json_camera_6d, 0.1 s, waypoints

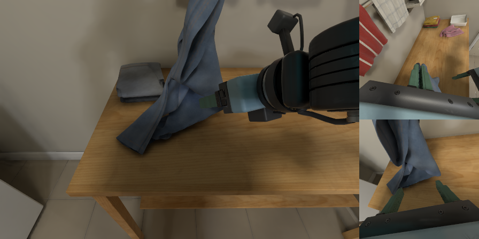R 92 -43 347, -32 1 95, 93 -21 31, 83. L 61 -291 290, 68 13 72, 19 92 -34, 5. Base. Head 0 45. Camera 403, 0 -71 -71
{"right": {"position": [0.092, -0.043, 0.347], "rotation": [-0.203, -0.977, -0.061, 0.927, -0.212, 0.310], "gripper": 0.083}, "left": {"position": [0.061, -0.291, 0.290], "rotation": [0.706, -0.368, -0.605, 0.187, 0.921, -0.342], "gripper": 0.005}, "base": [0.000, 0.000, 0.000], "head": [-0.001, 0.785]}

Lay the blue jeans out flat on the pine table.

{"right": {"position": [0.087, -0.047, 0.344], "rotation": [-0.278, -0.952, -0.126, 0.905, -0.304, 0.299], "gripper": 0.083}, "left": {"position": [0.069, -0.296, 0.288], "rotation": [0.700, -0.367, -0.613, 0.188, 0.922, -0.338], "gripper": 0.004}, "base": [0.001, 0.000, 0.000], "head": [-0.001, 0.771]}
